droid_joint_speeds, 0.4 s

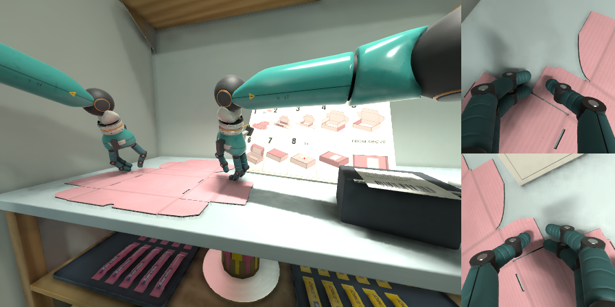R joints 112 19 -72 70 -125 76 19, 632 133 824, 50 13 -86, -41 -84 -36, 18, tips 0 -19 145, 12 18 147, -12 14 146. L joints 103 94 -90 87 -97 45 -35, 637 501 824, 50 11 -86, 45 -88 16, 20, tips 0 19 146, 12 -18 146, -12 -17 146. Torso joints 365. Base. Head 14 8. Camera 186 22 946, 96 24 -14, 24 -97 0

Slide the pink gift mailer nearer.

[-0.01, -0.02, 0.00, -0.09, 0.02, -0.04, -0.06, 0.80, 0.000, 0.000, 0.000, 0.000, 0.000, 0.000, 0.000, 0.006, -0.001, -0.01, -0.06, 0.00, -0.08, 0.03, 0.00, -0.03, 0.80, 0.000, 0.000, 0.000, 0.000, 0.000, 0.000, 0.000, 0.000, 0.000, 0.000, -0.189, -0.003, 0.007, 0.00, 0.00]
